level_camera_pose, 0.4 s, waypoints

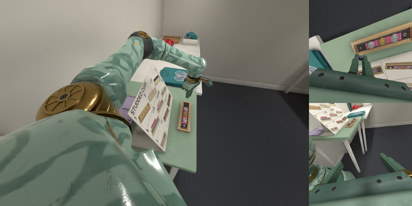R 287 500 -165, -4 42 91, 100 -3 6, 110. L 213 455 528, 5 99 10, -74 10 -67, 12. Base. Head 60 45. Camera 570, 0 70 71, 100 0 0
R572625209496542591600497506110 L553614382505599510426510433012 B500500500 E500500

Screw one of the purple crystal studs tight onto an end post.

L551629372500600499446500416000
